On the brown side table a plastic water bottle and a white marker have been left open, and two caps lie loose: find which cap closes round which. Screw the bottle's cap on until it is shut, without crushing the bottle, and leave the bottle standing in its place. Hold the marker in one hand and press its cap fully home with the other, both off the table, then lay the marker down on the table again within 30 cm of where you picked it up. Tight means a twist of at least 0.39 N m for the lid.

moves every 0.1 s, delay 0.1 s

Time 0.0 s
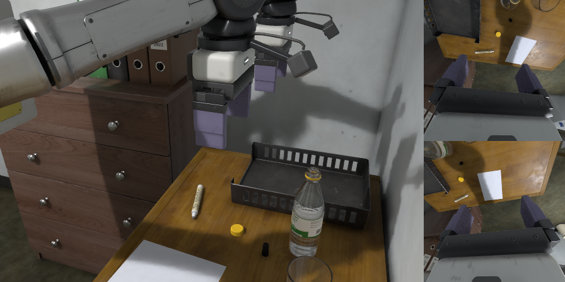C527 R504555363500600500464500407094e433528328 L528558424500600500465500406094e482530489

hold
B500505496
B500516487
B499532475
B498546464
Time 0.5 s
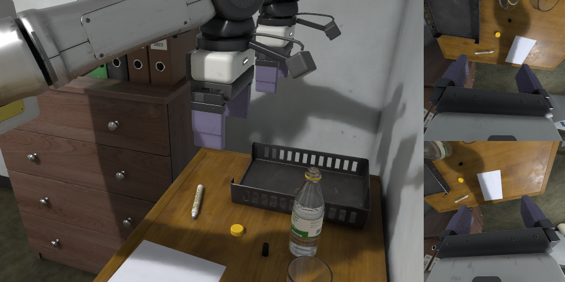C527 R503555363500600500461500408094e431528331 L530558423500600500461500408094e486530491

B497556457
B495558454
B494555456
B493547463
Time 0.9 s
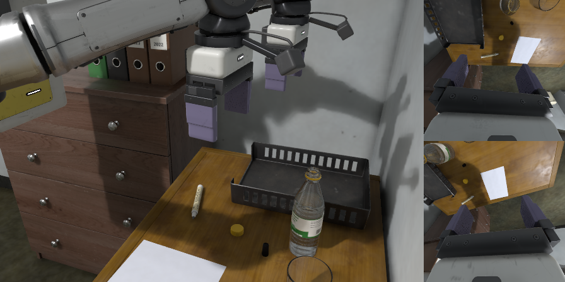C527 R502555369500600500450500414094e426528345 L536558425500600500450500413094e501530496

B494534473
B496517485
hold
hold
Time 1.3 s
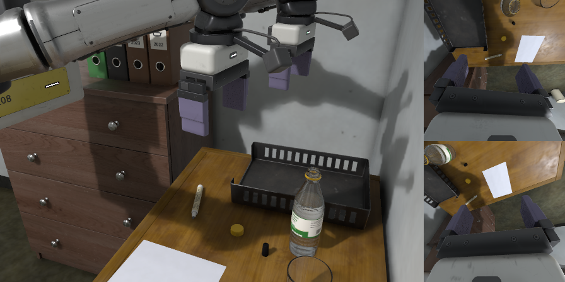C527 R500555372500600500445500416094e423528352 L538558426500600500445500416094e506530499

hold
hold
hold
hold
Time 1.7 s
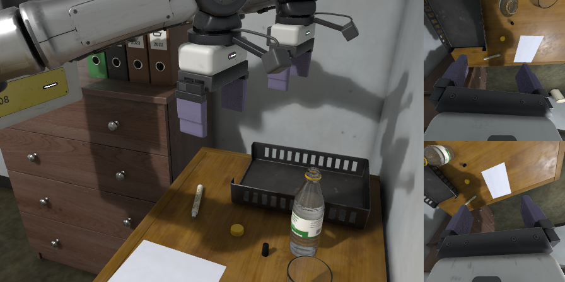C527 R500555371500600500445500416094e423528351 L537558425500600500445500416094e506530498

hold
hold
hold
L499504500500497500500
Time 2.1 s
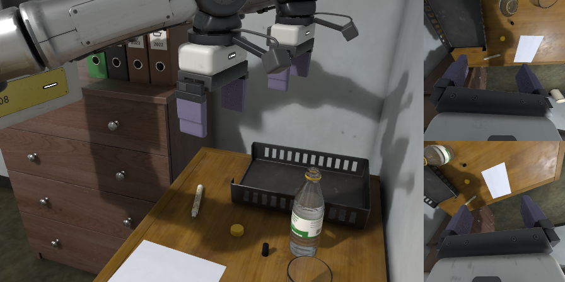C527 R500555371500600500445500416094e423528351 L537558425500600500445500416094e506530498

L497508499500493500500
L495514499500489500500
L493519499500484500500
L491527499500478500500
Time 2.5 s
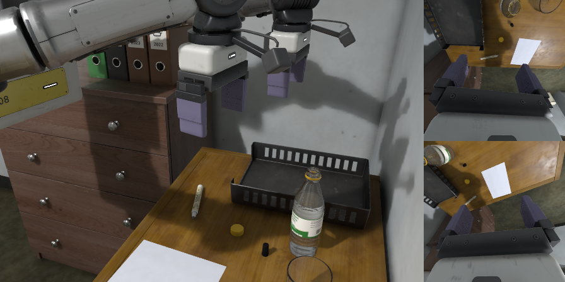C527 R500555371500600500445500416094e423528351 L536563425500600500459500409094e507532500

L488533498500473500500
L487537498500470500500
L487537498500468500500
L487537498500468500500
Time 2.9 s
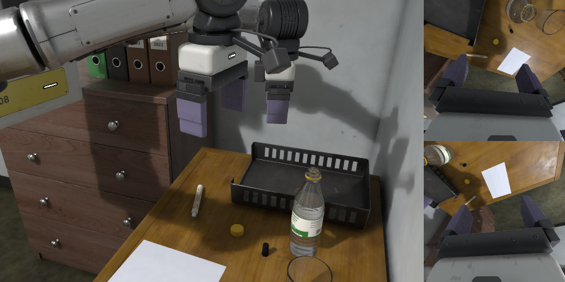C527 R500555371500600500445500416094e423528351 L531576424500600500494500400094e508537501

L486537498499469500466
L487537498499469500500
L487538498500468501500
L487538498500468500500e501515499
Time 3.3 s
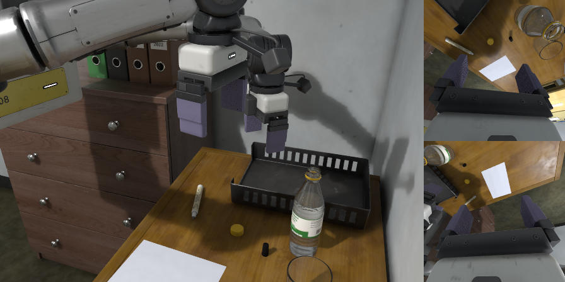C527 R500555371500600500445500416094e423528351 L525594423500600500544500410094e508546503

L486537497500469500500e501512498
L487537497500469500500e500514497
L487538498500468500500
L487537498500468500500
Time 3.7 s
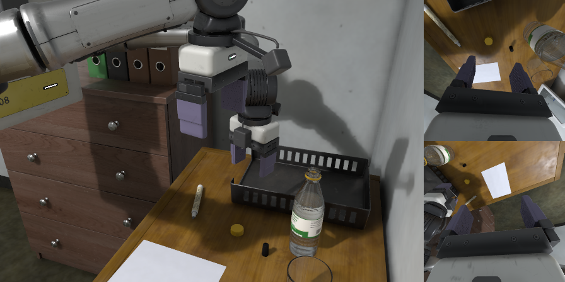C527 R500555371500600500445500416094e423529351 L520608422500600500575500434063e508550502

L487537498500469500500
L488538498499469500500
L490537499499469500500
L494536500500470500500
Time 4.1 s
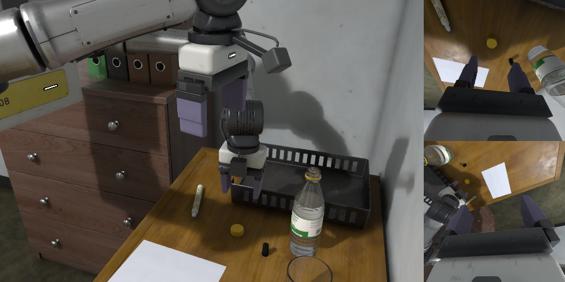C527 R500555371500600500445500416094e423529352 L515623421500600500597500474060e508558501

L497533499500473500500
L499525499500479500500
L500517500500486500500
L500508500500493500500
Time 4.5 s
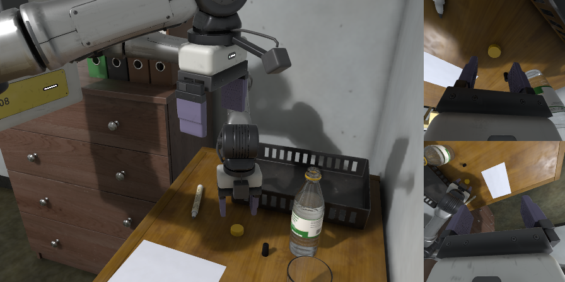C527 R500555371500600500445500416094e423529352 L514636421500600500600500509060e507566499

hold
hold
hold
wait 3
L500508501500500500486
